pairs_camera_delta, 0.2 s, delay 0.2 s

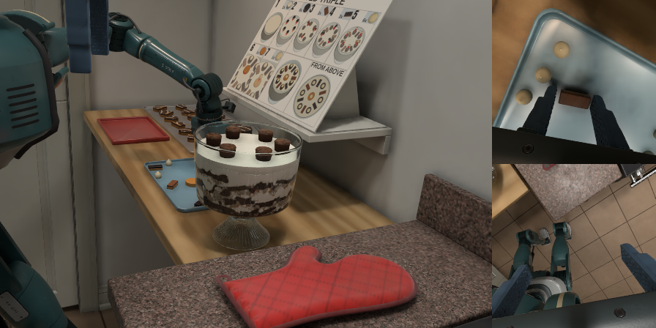R -177 -128 574, -7 93 35, 10 36 -93, 110. L -88 -2 1333, 4 90 43, 64 31 -70, 42. Camera 487, 7 -94 -35

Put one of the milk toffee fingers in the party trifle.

L: position x=+0 y=+0 z=+0 grip=-10
